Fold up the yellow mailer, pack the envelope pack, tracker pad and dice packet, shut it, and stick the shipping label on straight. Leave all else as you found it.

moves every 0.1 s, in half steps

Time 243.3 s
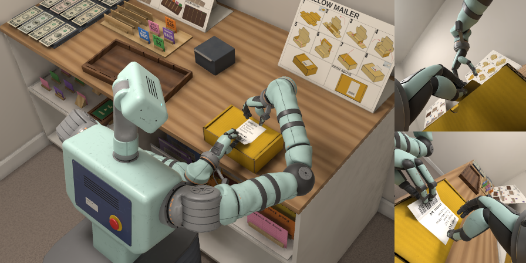C547 R523832574500600500428500569041t513513604i518566605m504566605e547806490 L509837559558548566475588459000t512464604i517456605m504453605e417855561

R497538497
R498526499
R498520499
R496514499
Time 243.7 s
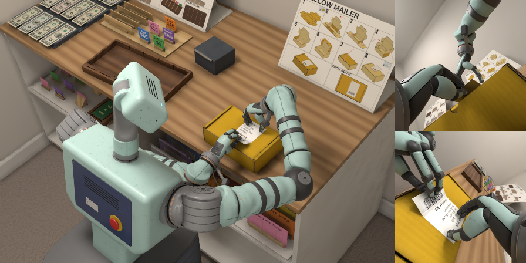C547 R523838574500600500428499569041t513512604i518566605m503565605e546810489 L509837559558548566475588459000t512464604i517456605m504453605e417855561

R497510497
Rt500501500
hold
Rm500500501
Lt501494498i500508497m500502499
Rt501502501 L498494499t500498499i500503499m500501499
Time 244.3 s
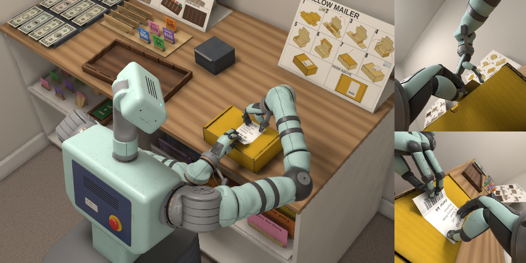C547 R523838574500600500428500569041t512512604i517566605m503565605e546811489 L509837559558548566475588459000t512464604i517456605m504454605e417855561

L498492499t500501500i500499500m500499500
Rt502502501m500501502 L498490499t500501500i500498500m500498500
L498488499t500499500i500499500m500499501
Rt502502500 L498488499t500499499i500499500m500499500
